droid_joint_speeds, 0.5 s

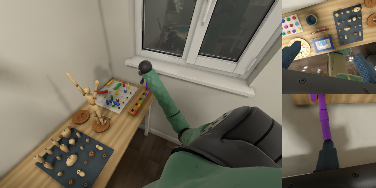R joints 13 25 8 115 -3 -98 -142, 726 -563 963, 45 -49 -74, 73 68 -1, 0. L joints 144 61 -114 120 123 -99 56, 563 310 1411, 0 0 -100, 0 -100 0, 110. Torso joints 748. Base. Head -37 43. Camera 126 -48 1512, 58 -43 -69, -60 -80 0

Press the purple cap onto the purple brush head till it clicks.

[-0.04, 0.00, -0.01, -0.04, 0.00, 0.06, 0.02, 1.00, -0.01, -0.02, 0.00, -0.01, 0.00, 0.00, 0.00, 0.00, -0.001, 0.000, 0.000, 0.000, 0.00, 0.00]
